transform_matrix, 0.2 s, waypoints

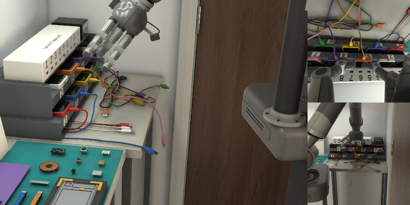R 384 523 1000, 8 62 -78, -98 20 6, 15, tips 0 -20 158, 30 125 157, 0 18 160, -30 125 157. Base. Camera -944 607 1415, 90 -17 -39, -17 -99 4
matrix: -0.191 -0.979 0.077 0.384 -0.763 0.197 0.616 0.523 -0.617 0.059 -0.784 1.000; gripper: 0.015; thumb: 0.000 -0.020 0.158; index: 0.030 0.125 0.157; middle: 0.000 0.018 0.160; ring: -0.030 0.125 0.157
base: 0.000 0.000 0.000

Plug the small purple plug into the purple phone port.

matrix: -0.188 -0.980 0.062 0.363 -0.765 0.186 0.617 0.530 -0.616 0.068 -0.785 0.993; index: 0.030 0.126 0.156; ring: -0.030 0.125 0.156
